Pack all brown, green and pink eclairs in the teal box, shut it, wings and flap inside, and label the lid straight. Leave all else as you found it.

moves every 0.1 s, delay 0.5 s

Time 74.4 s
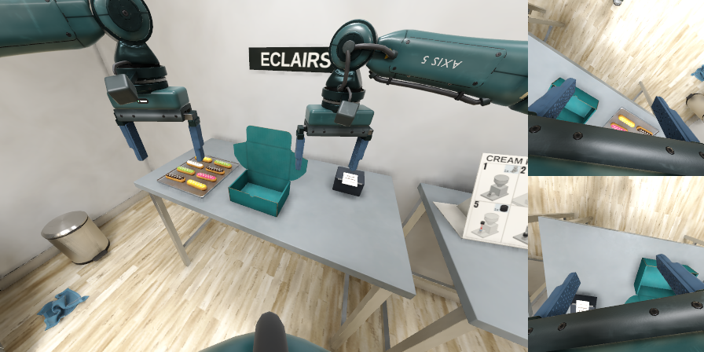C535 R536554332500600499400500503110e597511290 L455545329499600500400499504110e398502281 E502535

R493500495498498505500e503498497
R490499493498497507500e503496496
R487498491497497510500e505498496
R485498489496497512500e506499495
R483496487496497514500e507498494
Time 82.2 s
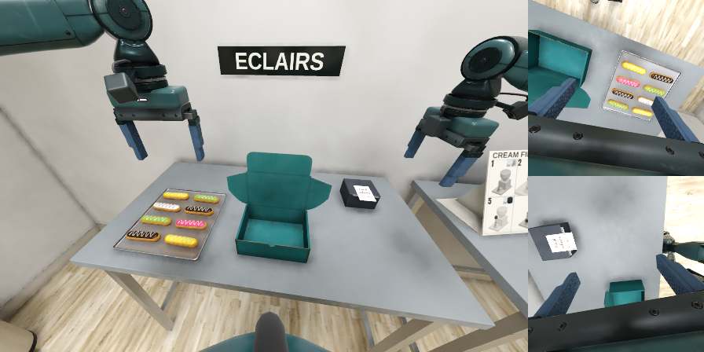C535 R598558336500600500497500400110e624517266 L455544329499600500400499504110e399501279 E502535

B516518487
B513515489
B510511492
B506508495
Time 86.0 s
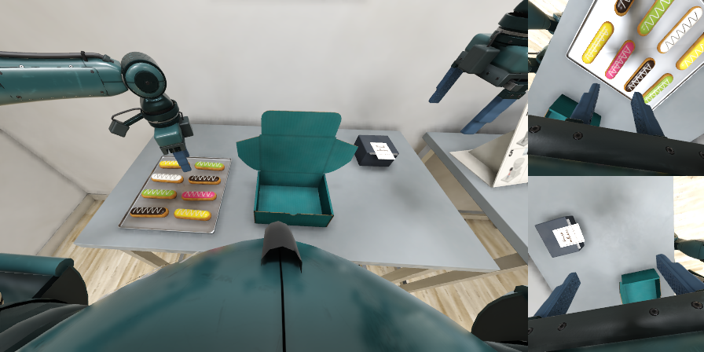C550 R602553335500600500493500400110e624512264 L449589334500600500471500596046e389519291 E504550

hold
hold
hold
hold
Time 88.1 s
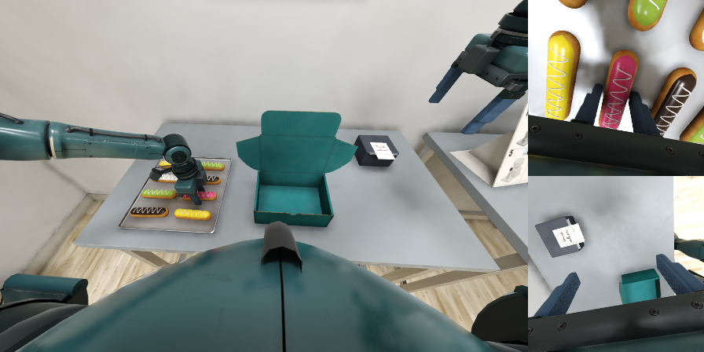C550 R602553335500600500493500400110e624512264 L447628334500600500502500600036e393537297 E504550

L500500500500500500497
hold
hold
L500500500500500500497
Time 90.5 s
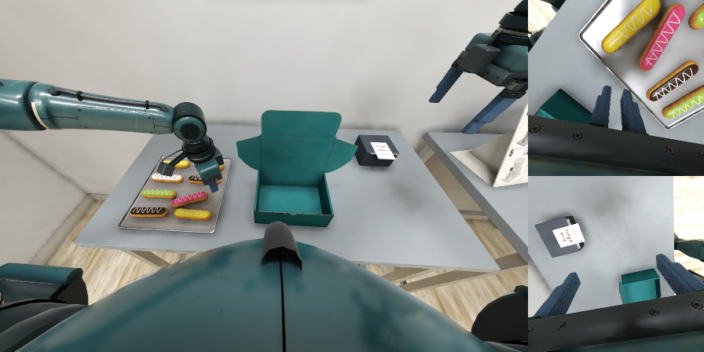C550 R602553335500600500493500400110e624512264 L465605327500600500449500586016e398526301 E504550

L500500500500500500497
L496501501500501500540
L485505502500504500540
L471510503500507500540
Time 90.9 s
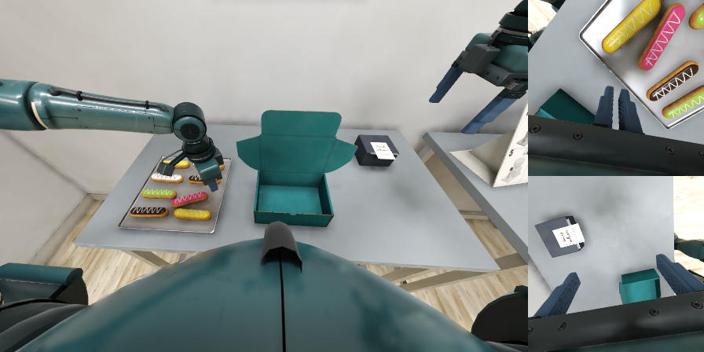C550 R602553335500600500493500400110e624512264 L465605327500600500449500586009e398526301 E504550

L457514505500510500534
L452516506500511500500
L460514504500510500500e479505478
L473509503501507500500e487502485
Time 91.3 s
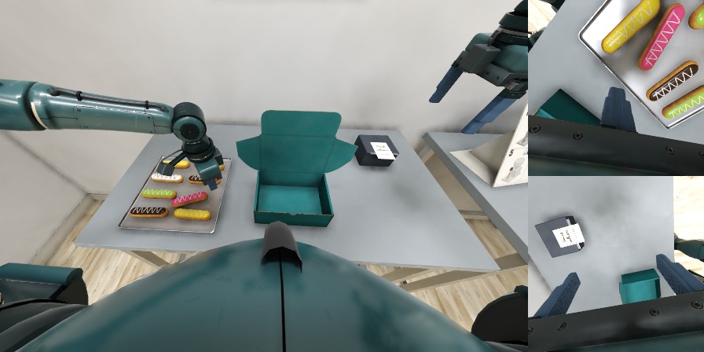C550 R602553335500600500493500400110e624512264 L464605328500600500450500587003e398526301 E504550

L487503502
hold
hold
L500511500
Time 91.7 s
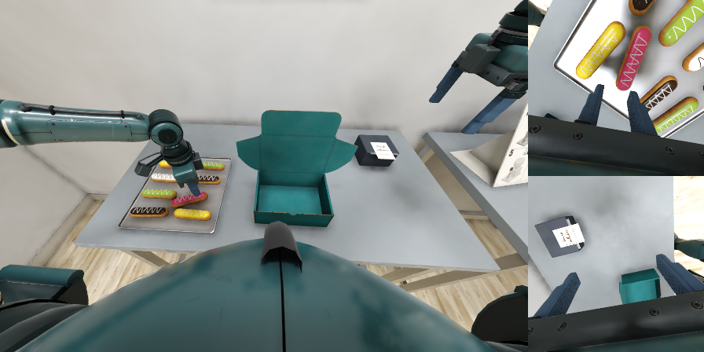C550 R602553335500600500493500400110e624512264 L448610330500600500462500593039e388530292 E504550

L500521501
L499526500
L499526500
L500523500
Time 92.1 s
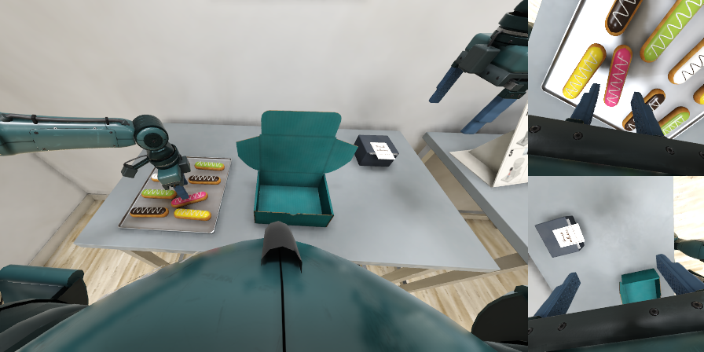C550 R602553335500600500493500400110e624512264 L440613331500600500468500595046e384531288 E504550

L500518500500500500497
L500510500
L500503500
hold
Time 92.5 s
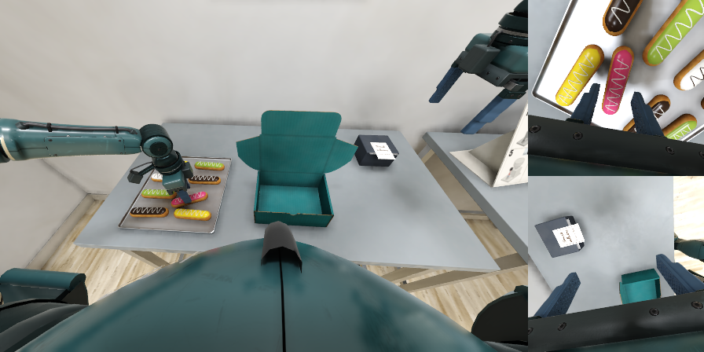C550 R602553335500600500493500400110e624512264 L440620331500600500468500595046e385534290 E504550

L500500500500500500496
hold
L500500500500500500497
hold
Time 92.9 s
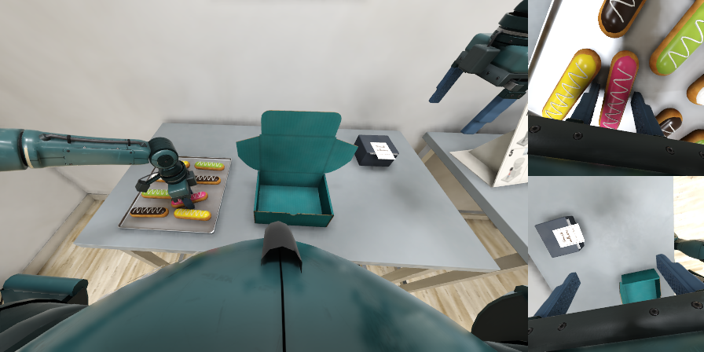C550 R602553335500600500493500400110e624512264 L440628331500600500468500595046e387537291 E504550

L500500500500500500497
hold
L500500500500500500497
hold
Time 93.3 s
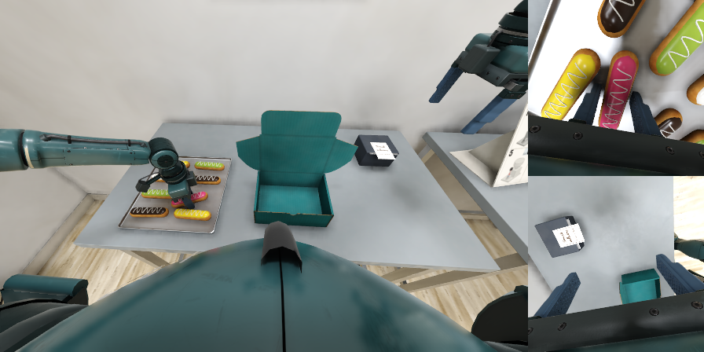C550 R602553335500600500493500400110e624512264 L440628331500600500468500595042e387537291 E504550

L500500500500500500497
hold
L500500500500500500497
hold
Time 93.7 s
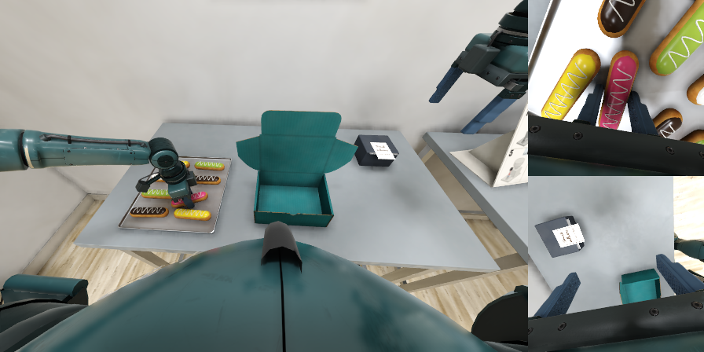C550 R602553335500600500493500400110e624512264 L440628331500600500468500595036e387537291 E504550

hold
hold
Re500500499 L500486500500500500497e498491498
L502471500500500500496
L508458499500496500508
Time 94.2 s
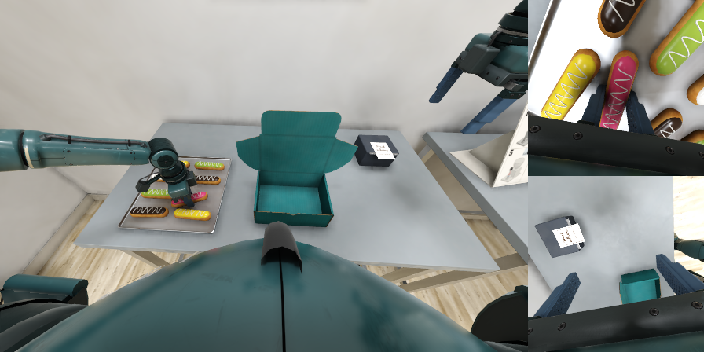C550 R602553335500600500493500400110e624512264 L440628331500600500468500595029e387537291 E504550

L517452497500491500500
L532461495499483500508e510483510
L546476492499475500500e523485523
L554488491500472500500e533489530
L558495492500471500500
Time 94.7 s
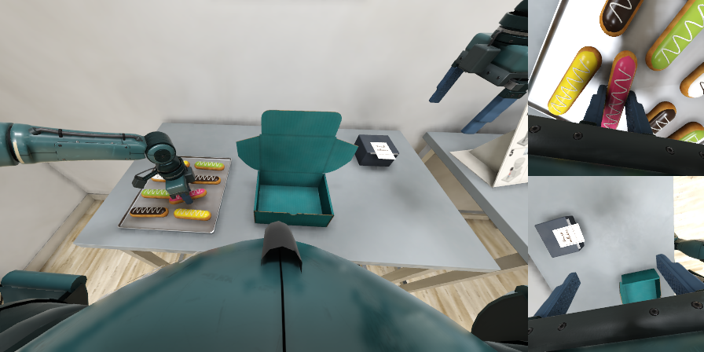C550 R602552335500600500493500400110e624512264 L440622331500600500468500595027e386534290 E504550

L560499494499473500500
L561500496499477500500
L560500499500480500500e552500526
L560501501501483499500e553500521
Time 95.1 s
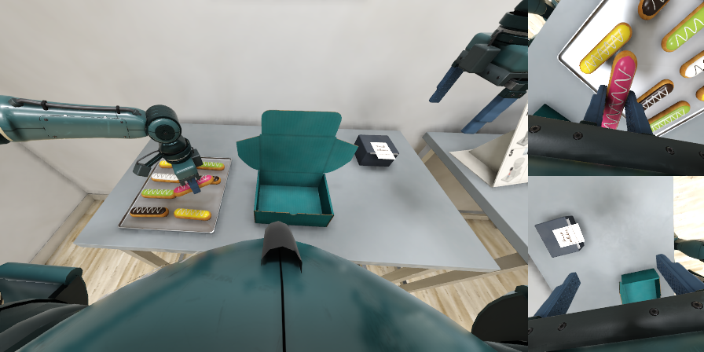C550 R602552335500600500493500400110e624512264 L454606328500600500445500584026e391527295 E504550

L561501502501485499500e556503517
L560501502500486500500e556504512
L560501503500486500500
L560501503500486500500
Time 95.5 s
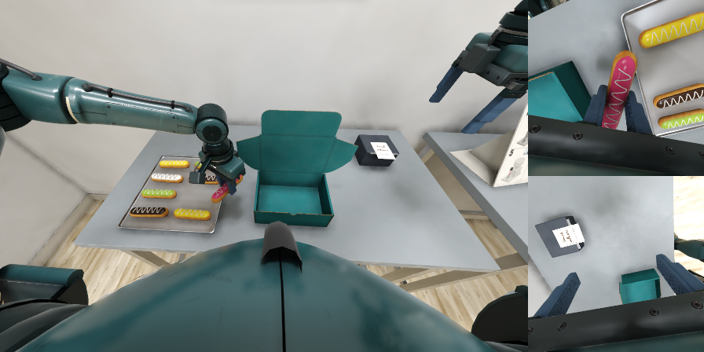C550 R602552335500600500493500400110e624512264 L480604325499600499417500556026e411526309 E504550

L560501503501486499500
L556501503501487499500e553508494
L544501503501489499500e542504492
L531501502501492499500
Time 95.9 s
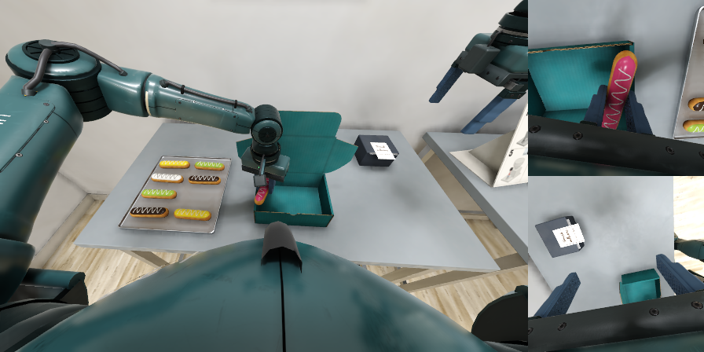C550 R602553335500600500493500400110e624512264 L507605325499600500406499535026e436527316 E504550

L515500502
L504499501
L500500501500500500500
hold
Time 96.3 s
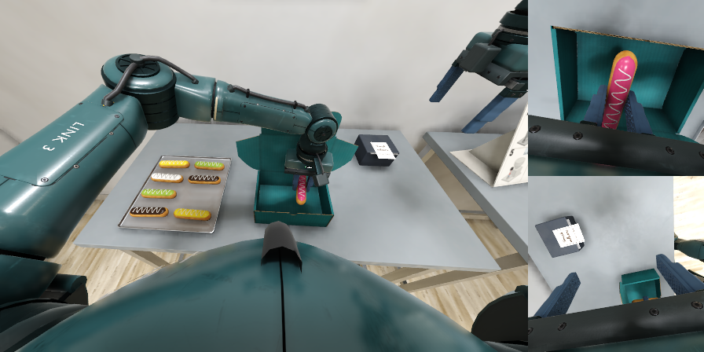C550 R602552335500600500493500400110e624511264 L533605326499600500401500514026e461531315 E504550

hold
L500511500
L501523500
L502531499
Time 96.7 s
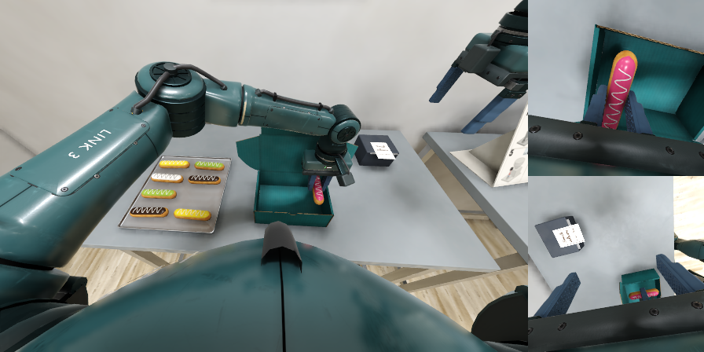C550 R602553335500600500493500400110e624512264 L541606326500600500400500507026e469532313 E504550

L501534500
L500530500
L500524500
L500519500e505510498
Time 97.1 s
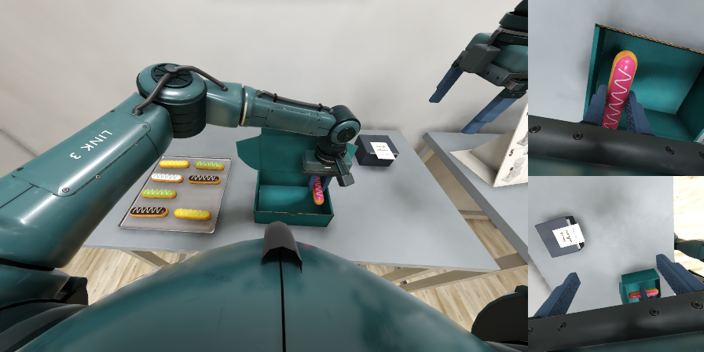C550 R602552335500600500493500400110e624512264 L541607326500600500400500507026e469533313 E504550

L500516500500500500510e505507498
L500509500500500500509
hold
hold
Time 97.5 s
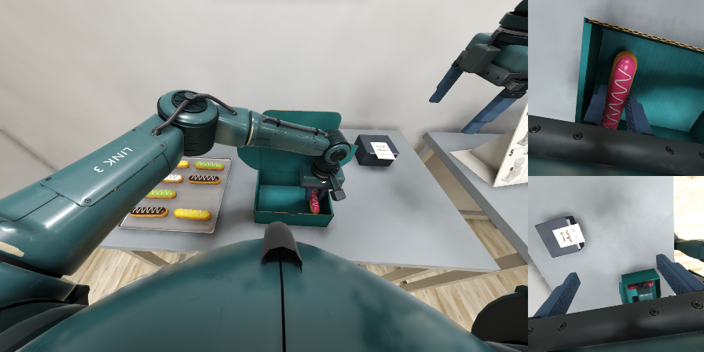C550 R602553335500600500493500400110e624512264 L542621326500600500400500507026e472542312 E504550

hold
hold
L500486500
L500470500
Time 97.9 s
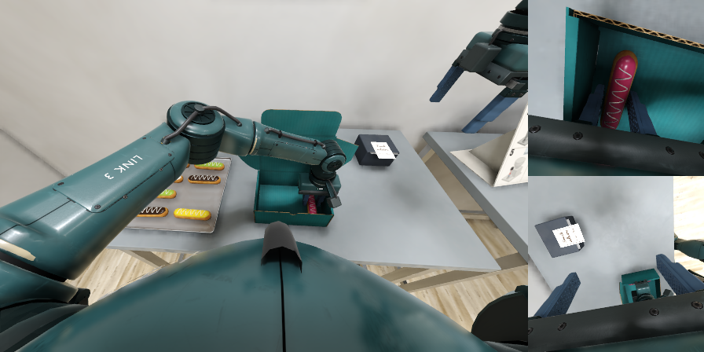C550 R602552335500600500493500400110e624511264 L542628326500600500400500507035e473545311 E504550

L499455501
Re501500500 L495449500500501500511e488468504
L475462499500508500500e472470508
L453481498500515500500
L441493497499519500500
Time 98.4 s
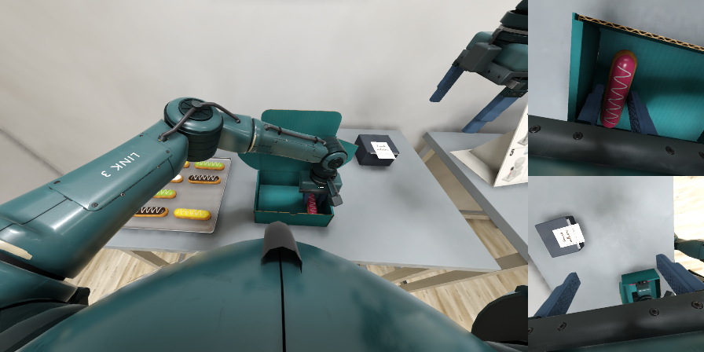C550 R602552335500600500493500400110e624511264 L542623326500600500400500507035e473544312 E504550

L438497496499520500500
L437499496499520501500e442492499
L437500497500521501500e441490493
L438500497500521500500e443495489
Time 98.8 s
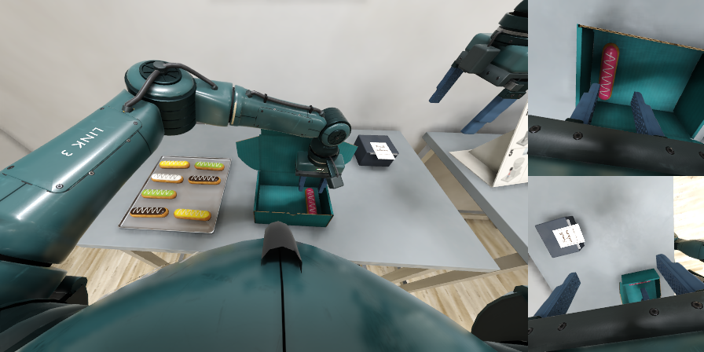C550 R602553335500600500493500400110e624512265 L534606326500600501401500515046e465532315 E504550

L438500497499520500500e443497484
L438500499499521501500
L440502504500524501500
L444505515500528500500
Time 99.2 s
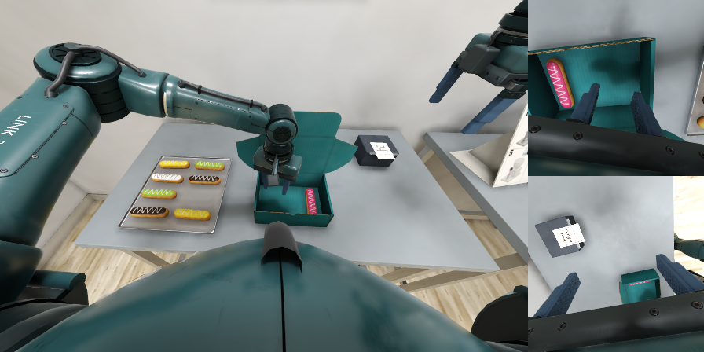C550 R602553335500600500493500400110e624512265 L507604325500600500410500544046e439528317 E504550

L448508524500531500500e467504479
L455511533500533501500
L463512539500534500500
L470513537500531500500
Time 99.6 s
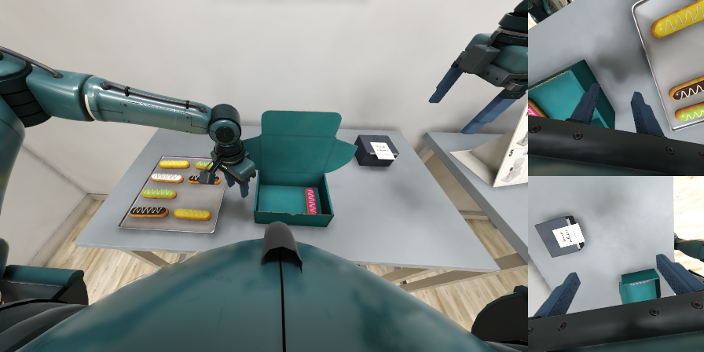C550 R602553335500600500493500400110e625512265 L480604325500600500429500570046e413526310 E504550

L477510532501525500500
L484507523501518500500
L490505515501512501500
L495502508501507501500
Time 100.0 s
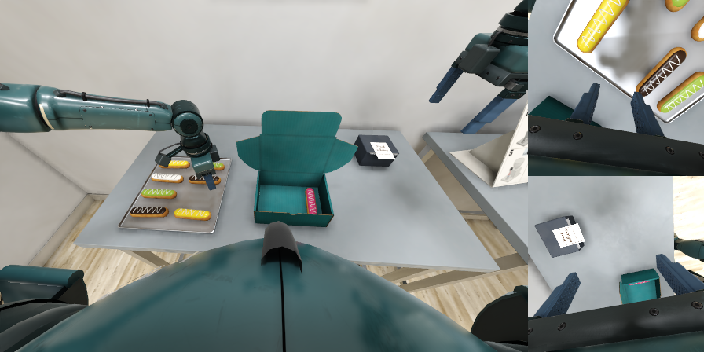C550 R602553335500600500493500400110e625512265 L459608337500600500469500595046e398528301 E504550

hold
hold
hold
L500511501
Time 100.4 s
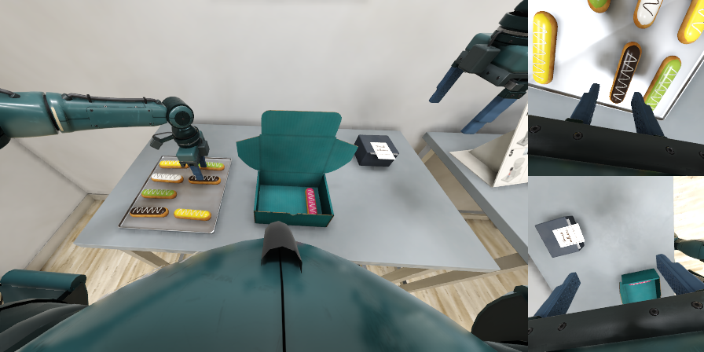C550 R602553335500600500493500400110e624512265 L450612349500600499502501600046e397532301 E504550

L499522502500499500500e505506504
L498527502
L498526503
L499524501
L500519500500500500497
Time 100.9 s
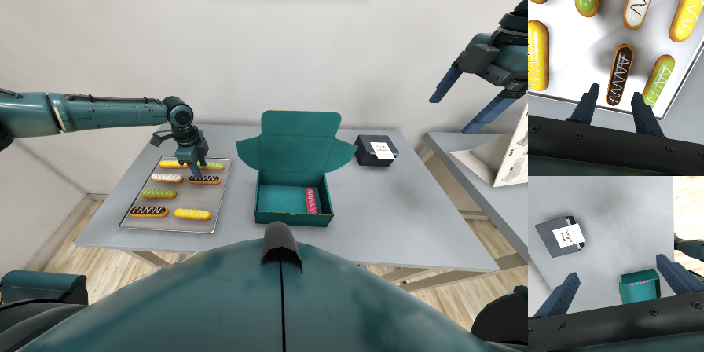C550 R602553335500600500493500400110e624512265 L449612350500600500506500600046e398532301 E504550

L500511500
hold
L500500500501500500497
hold
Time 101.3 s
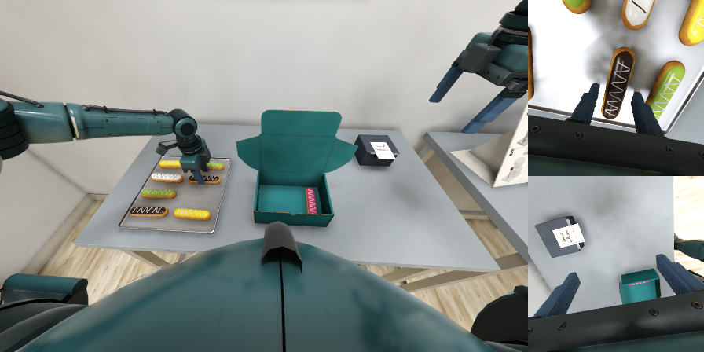C550 R602552335500600500493500400110e624512265 L448623351500600500505500600046e400536303 E504550

L500500500500500500497
hold
L500500500500500500497
hold
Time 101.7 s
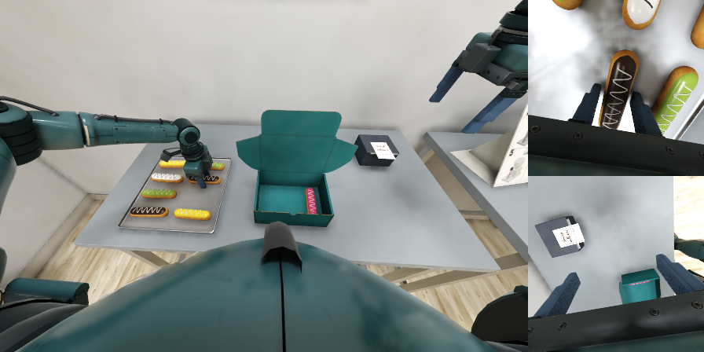C550 R602552335500600500493500400110e624512265 L448628352500600500505500600043e401539304 E504550

L500500500500500500497
hold
L500500500500500500497
hold
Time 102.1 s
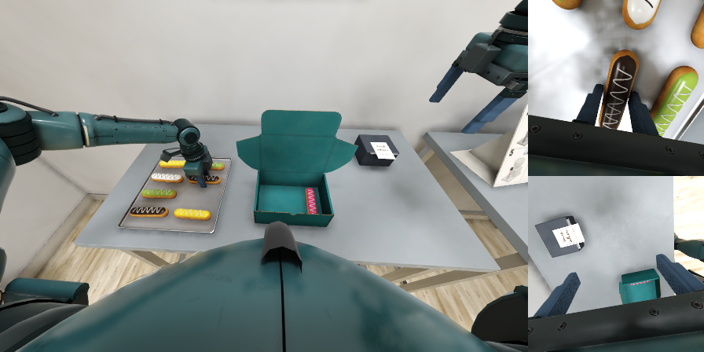C550 R602552335500600500493500400110e624512265 L448628351500600500505500600037e401539304 E504550

hold
L500500500500500500497
hold
hold
L500487500
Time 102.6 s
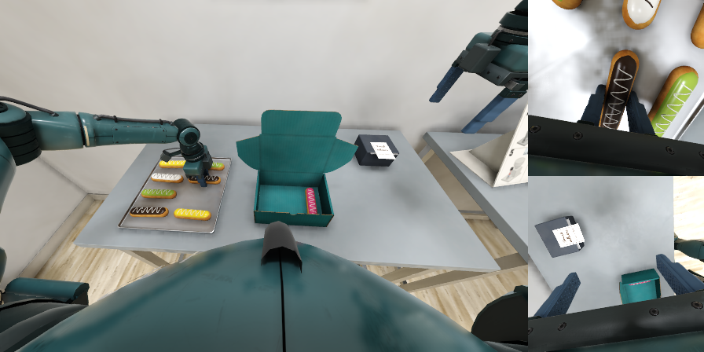C550 R602552335500600500493500400110e624512265 L448628351500600500505500600030e401539304 E504550

L501472499
L504458495500496500500e491478493
L508452489499491500500e491475492
L516460479499484500500e493480493
L524474468499476500500e496485495
L530486461500470500500e501488499
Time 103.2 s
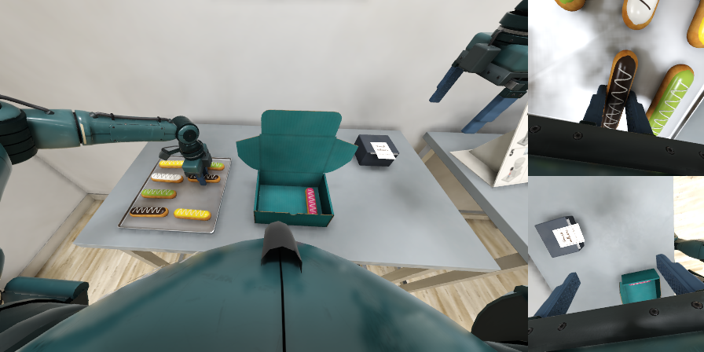C550 R602552335500600500493500400110e624512264 L448624351500600500505500600027e400538303 E504550

L534494459500467500500
L541498464499467500500
L549499473499467500500
L554501483499469500500e542497525
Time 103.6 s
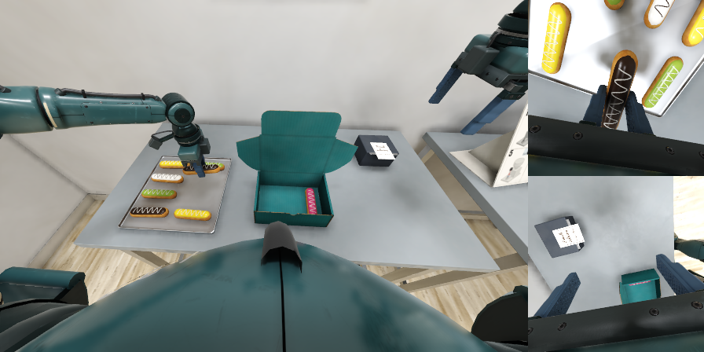C550 R602553335500600500493500400110e625512265 L454607344500600500487500599027e397530300 E504550

L557501493499473500500e550498525
L558501500499475500500e553501522
L559501503500476500500e555505518
L559501504501477500500e555505513
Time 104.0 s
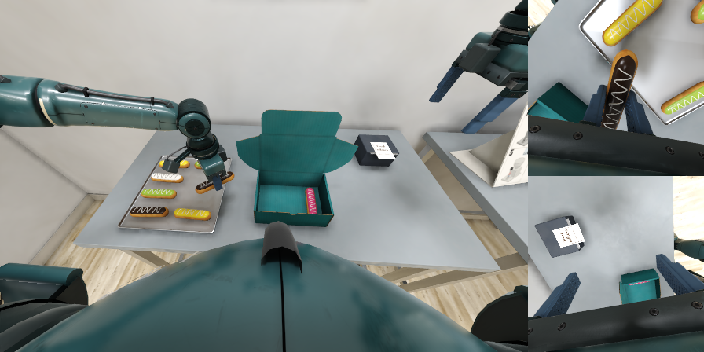C550 R602552335500600500493500400110e625512265 L470604328500600501442499581027e401526303 E504550

L558502504500478499500e555504508
L556501505500479499500
L552500505500480500500
L541501503501484500500
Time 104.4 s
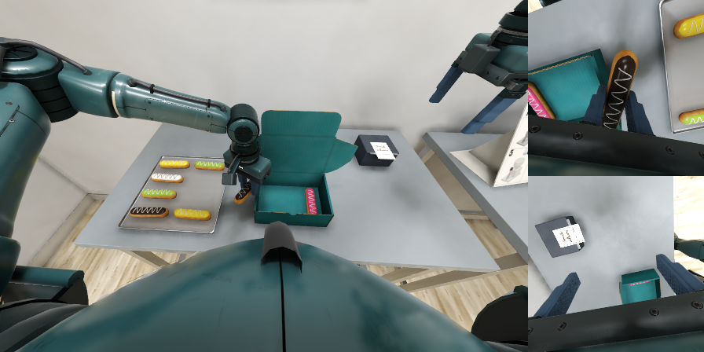C550 R602553335500600500493500400110e624512264 L495604325499600500414500551027e422526313 E504550

L527501502501489499500
L513500502
hold
hold
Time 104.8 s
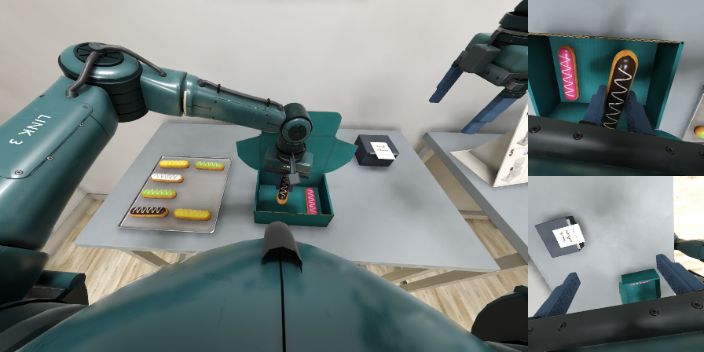C550 R602553335500600500493500400110e624512265 L520605326499600500402499521027e446528317 E504550

hold
L499511500
L499524500
L499533500e505517500
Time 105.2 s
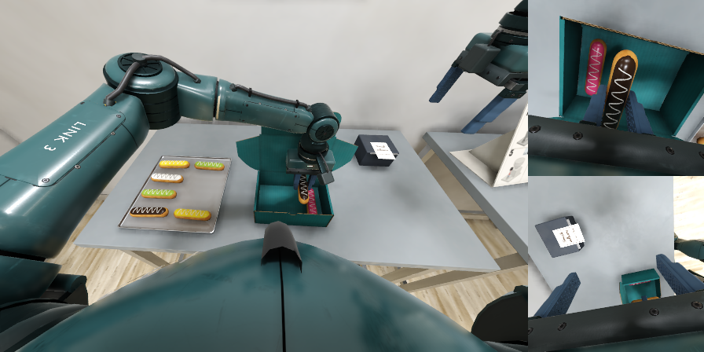C550 R602552335500600500493500400110e624512265 L531605327500600500400500507027e459530316 E504550

L500535501e507516499
L500531500e507518499
L500525500e505517499
L502518500e505511498
L504512499
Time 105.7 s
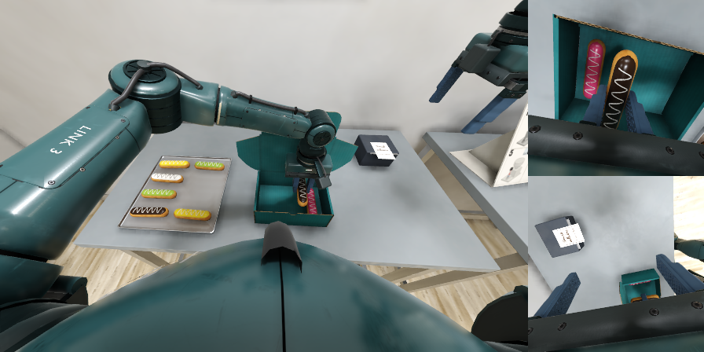C550 R602552335500600500493500400110e624512265 L530610327500600500400500507027e459533316 E504550

L507506499
L508503499
L506502501
L502502500500500500508
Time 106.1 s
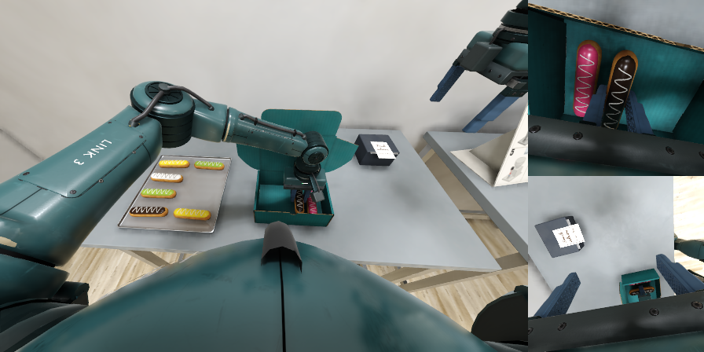C550 R602552335500600500493500400110e624512265 L531623327500600500400500507027e462540315 E504550

L500502500
hold
L500500500
hold
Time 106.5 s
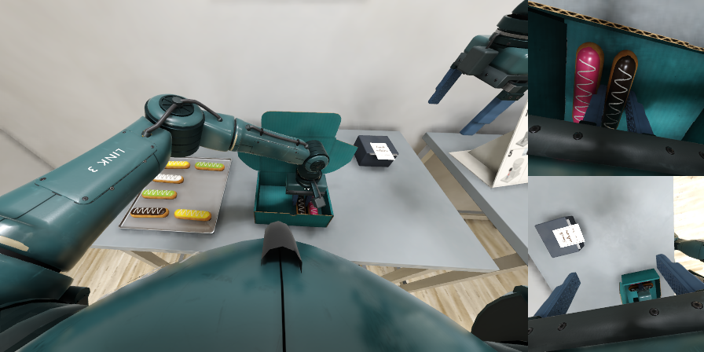C550 R602553335500600500493500400110e625512264 L533628327500600500400500507027e465544314 E504550

hold
hold
L500486500
L500470500
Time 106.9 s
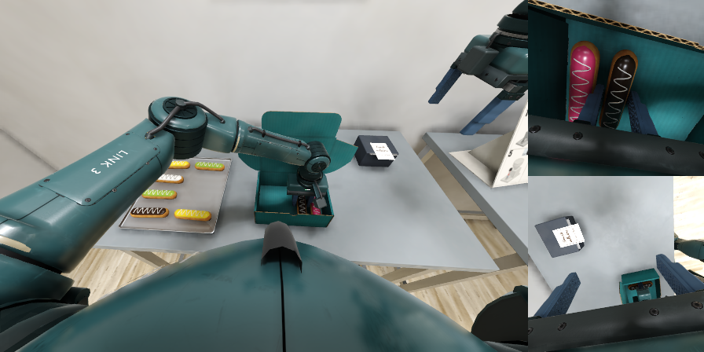C550 R602553335500600500493500400110e625512264 L534629327500600500400500507035e465545314 E504550

L500455501
L495448500500502500511e490468503
L474461498500509500500e471472505
L452481496499518500500e452481505
L440493496499523500500
L438498496500524500500
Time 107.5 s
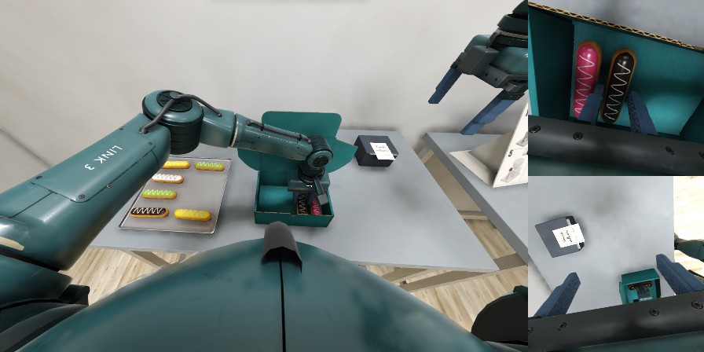C550 R602553335500600500493500400110e625512264 L534622327500600500400500507035e464541315 E504550

L438499495500524500500
L438500495499524501500e443495488
L437500496499524501500e445494483
L437500497500525500500e443496477
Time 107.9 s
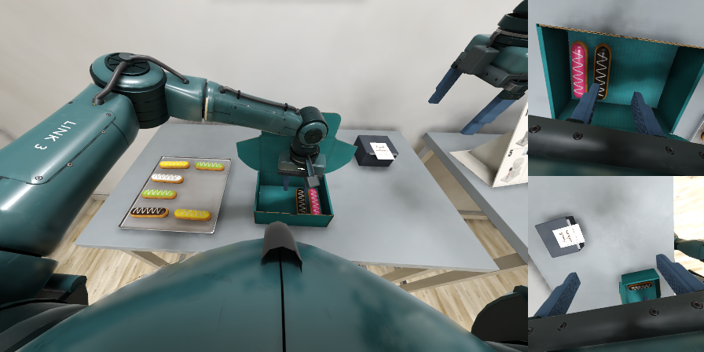C550 R602553335500600500493500400110e624512265 L523606326500600500402500521046e451529317 E504550

L439501504500526500500e447500474
L443503514500528500500e455505474
L452506529500529501500e472505482
L462509543500529501500
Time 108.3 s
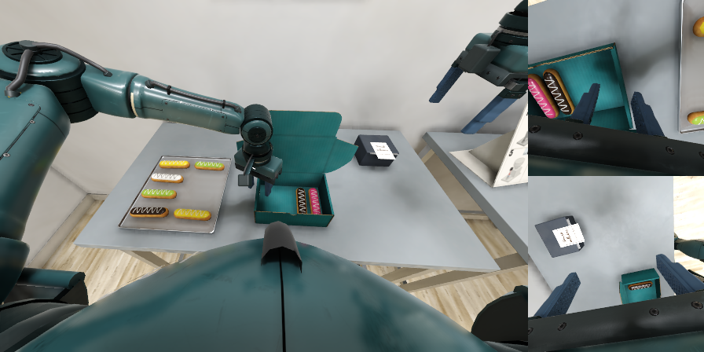C550 R602553335500600500493500400110e624512265 L496604325500600500416500555046e425526314 E504550

L472511553500528501500
L478511557500526500500
L482511556501524500500e517511513
L484510552501523500500e522509515
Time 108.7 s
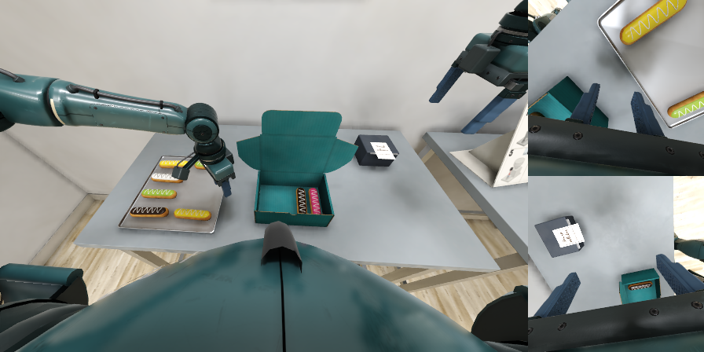C550 R602553335500600500493500400110e625512265 L469604327501600500444500583046e401526303 E504550

L488508541501518501500
L492506528501512501500
L497502514501506500500
L500501504
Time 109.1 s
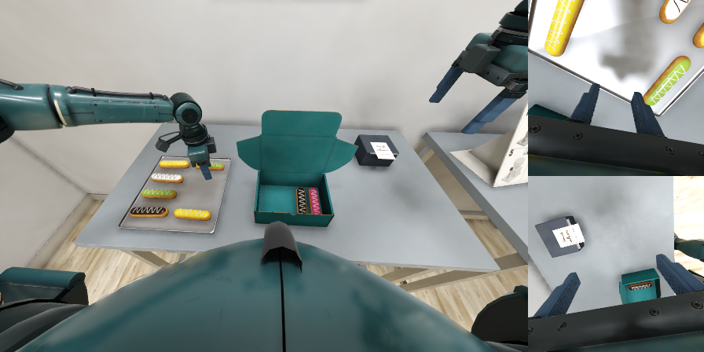C550 R602553335500600500493500400110e624512264 L456609349500600499482501598046e400530303 E504550

hold
hold
L500510502
L499521503
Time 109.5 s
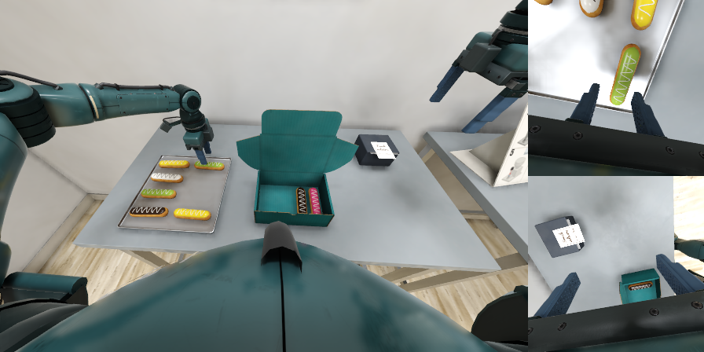C550 R602552335500600500493500400110e624512264 L450612367500600499509501600046e408534308 E504550

L499527502
L499526502
L500523501
L500519500501500500497
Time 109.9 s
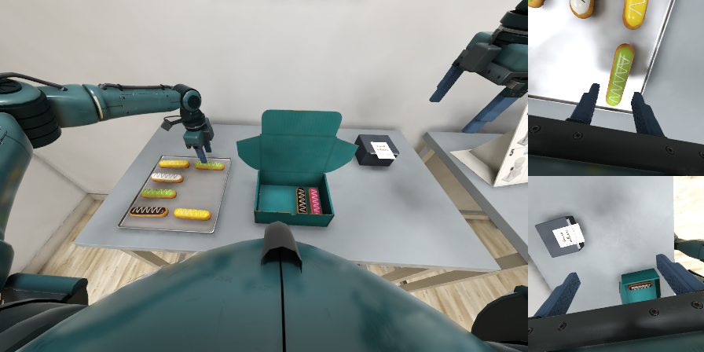C550 R602552335500600500493500400110e624512265 L450612368500600500511500599046e409535309 E504550

L500511500500500500496
L500504500
L500500500500500500497
hold
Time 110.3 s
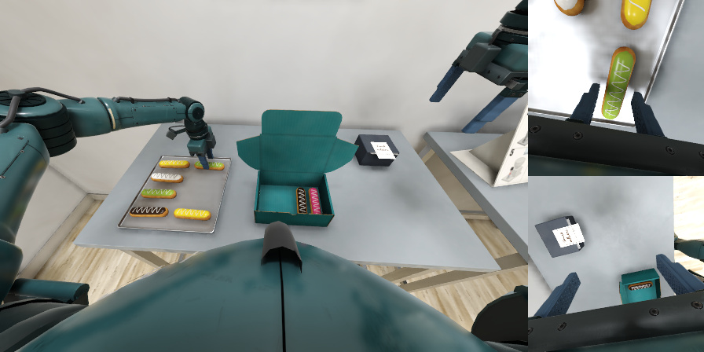C550 R602552335500600500493500400110e624512265 L450622369500600500511500599046e411541310 E504550

L500500500500499500497
hold
L500500500500500500497
hold
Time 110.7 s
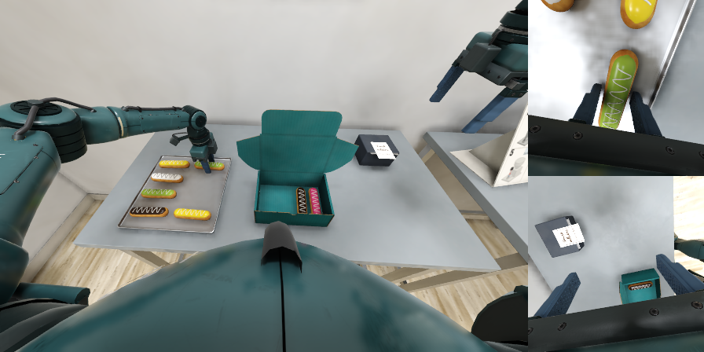C550 R602552335500600500493500400110e624512265 L450628369500600500511500599042e413544310 E504550

L500500500500500500497
hold
L500500500500500500497
hold
